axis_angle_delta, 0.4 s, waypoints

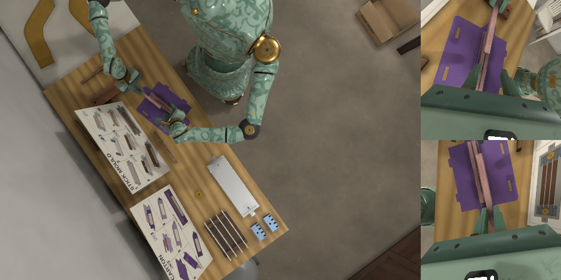R 517 -128 81, 3 46 -89, 100 0 3, 13. L 502 39 81, -27 -62 -74, -94 0 34, 44. Base. Camera 559 317 1528, -5 -3 -100, -62 78 1

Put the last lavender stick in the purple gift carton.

right position: -5.5 0.3 4.2; rotation: 0.00 -1.00 0.00 18.7; gripper: 0.0
left position: 0.2 1.2 2.6; rotation: -0.01 1.00 0.00 21.2
base: 0.0 0.0 0.0
